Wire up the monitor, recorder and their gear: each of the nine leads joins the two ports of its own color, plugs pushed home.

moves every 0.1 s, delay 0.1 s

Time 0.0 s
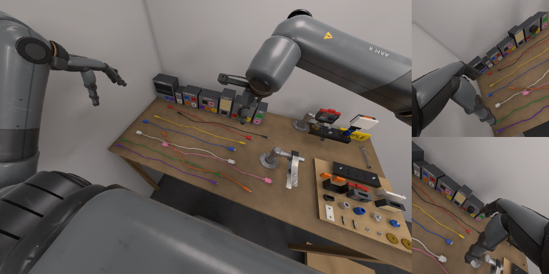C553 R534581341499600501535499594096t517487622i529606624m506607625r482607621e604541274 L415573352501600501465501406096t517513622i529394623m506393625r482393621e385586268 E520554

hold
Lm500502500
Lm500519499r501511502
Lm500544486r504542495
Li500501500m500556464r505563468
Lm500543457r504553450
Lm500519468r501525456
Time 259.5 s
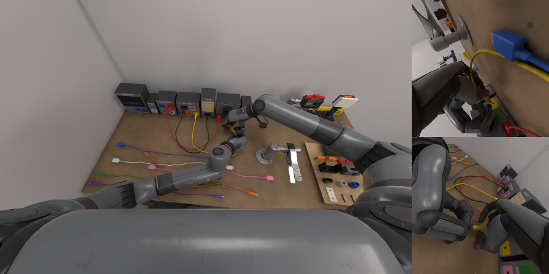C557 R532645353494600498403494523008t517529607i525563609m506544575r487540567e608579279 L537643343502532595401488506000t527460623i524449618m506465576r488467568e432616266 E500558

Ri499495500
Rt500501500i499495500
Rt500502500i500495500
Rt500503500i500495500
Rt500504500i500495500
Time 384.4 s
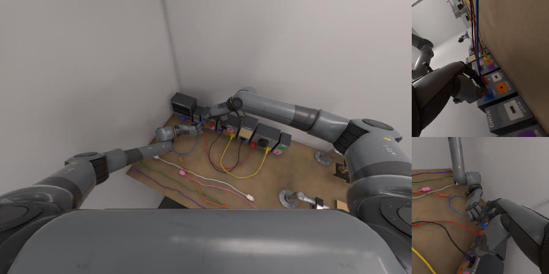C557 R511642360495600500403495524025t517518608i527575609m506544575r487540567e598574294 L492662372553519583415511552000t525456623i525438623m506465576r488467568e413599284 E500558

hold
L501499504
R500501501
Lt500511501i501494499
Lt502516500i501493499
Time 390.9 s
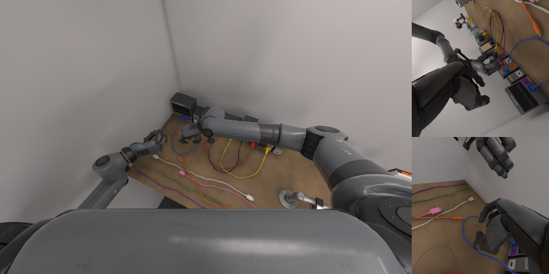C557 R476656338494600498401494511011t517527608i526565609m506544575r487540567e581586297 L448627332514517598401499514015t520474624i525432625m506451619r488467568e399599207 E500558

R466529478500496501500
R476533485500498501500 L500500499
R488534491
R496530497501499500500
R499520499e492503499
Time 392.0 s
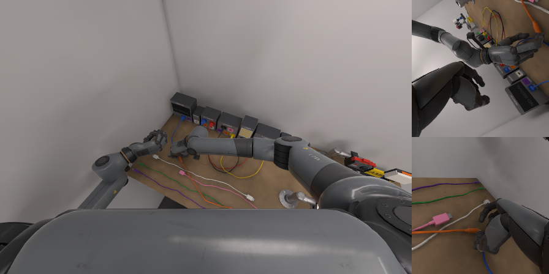C557 R462676329494600498400494505011t517527608i526565609m506544575r487540567e564596295 L448627332514516598401499514015t520474624i525432625m506451619r488467568e399599207 E500558

R499512501
R500511500
hold
hold
R500500500
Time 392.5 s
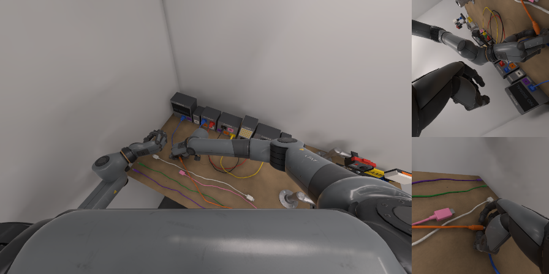C557 R462682329493600497400493503011t517527608i526565609m506544575r487540567e561597295 L448627332514517598401499514015t520474624i525432625m506451619r488467568e399599207 E500558

hold
hold
R500502500
R500505500
R500500500
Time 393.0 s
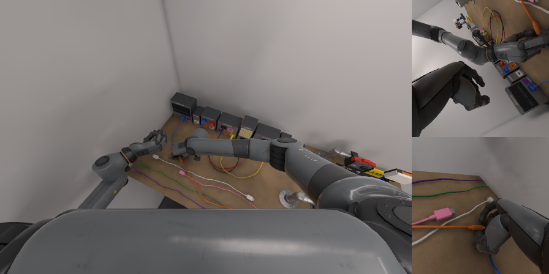C557 R462682329493600497400493503011t518527607i526565609m506544575r487540567e561597295 L448627332514516598401499514015t520474624i525432625m506451619r488467568e399599207 E500558

hold
hold
hold
hold
hold
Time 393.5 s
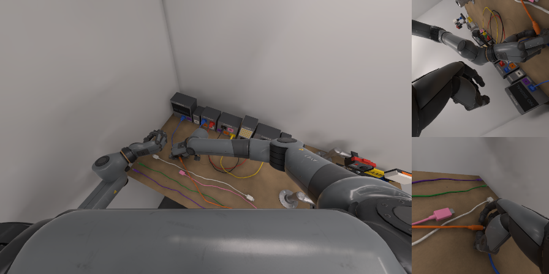C557 R462682329493600497400493503011t517527607i526565609m506544575r487540567e561597295 L448627332514517598401499514015t520474624i525432625m506451619r488467568e399599207 E500558

Rt500503500i500497500
Rt500505500i500495500
hold
Ri500495500
Ri500495500
Rt500501500i500495500
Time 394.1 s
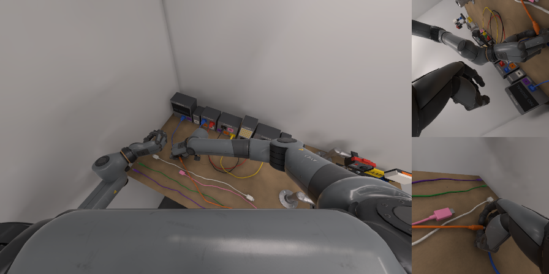C557 R462682329493600497400493503004t517532607i525560609m506544575r487540567e561597295 L448627332514517598401499514015t520474624i525432625m506451619r488467568e399599207 E500558

Rt500502500i500495500
Rt500503500i500499500
Rt500501499i500499498
R500501500t501503498i500497497m500500497r500500497
hold
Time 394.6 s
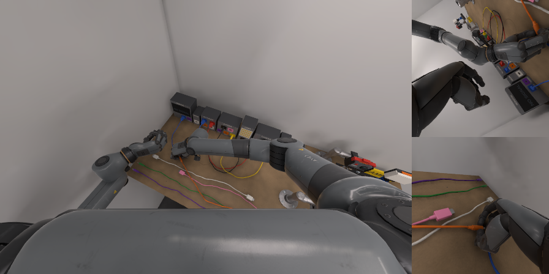C557 R462682329493600497400493503000t517533608i525556609m506544575r487540567e561597295 L448627332514517598401499514015t520474624i525432625m506451619r488467568e399599207 E500558

R500501499i500496499m500500497r500500497
Rm500500497r500500497
R500501500t500503500m500500497r500500497
Rm500500497r500500497
Rm500500497r500500497
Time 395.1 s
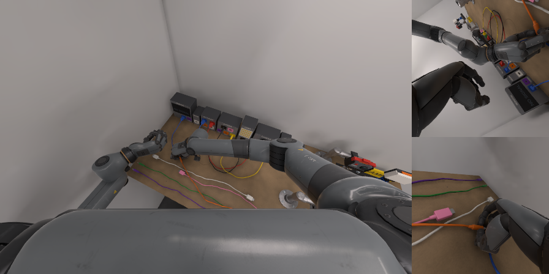C557 R462682329493600497400493503000t518533607i525555608m506544570r487540562e561598295 L448627332514517598401499514015t520474624i525432625m506451619r488467568e399599207 E500558

hold
Rm500500497r500501498
hold
hold
R500494500t501506498i500494497m500501500r500501500
R501484501t501510496i499491495
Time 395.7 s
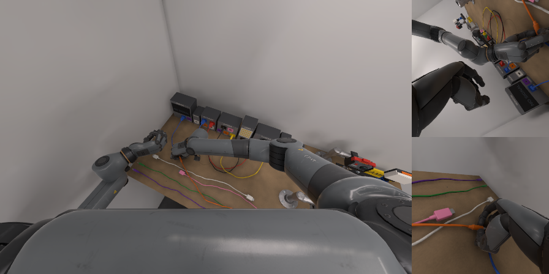C557 R462682329493600497400493503000t517533607i525555609m506544565r487541558e560597295 L448627332514516598401499514015t520474624i525432625m506451619r488467568e399599207 E500558

R503471508500503500500t502511495i499490494m500501499r500501499
R506463517500507500500t502511495i499489494 L500501500
R511466531500513500500 L500507502500499500500
R516474546500518500500i499489493m500500499r500501499 L501515506500498500500
R519484554500521499500 L502529512500496500500
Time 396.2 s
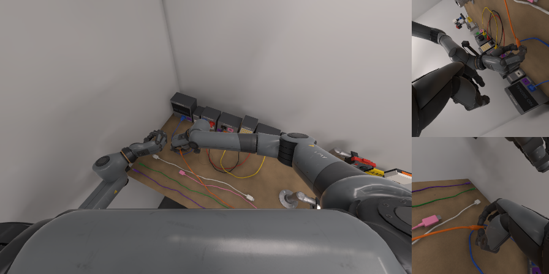C557 R465667337493600498401493514000t516535607i525554609m506545564r487542557e567593297 L448628333513516598401499514015t520474624i525432625m506451619r488467568e400600208 E500558

R519492555501522499500 L504541517500494500500
R516497547501519500500 L514546521500493500500
R513500536500514500500 L524544522500492501500
R508500522500509500500 L536537522500492501500
R503500510501504500500 L543528521499493500500
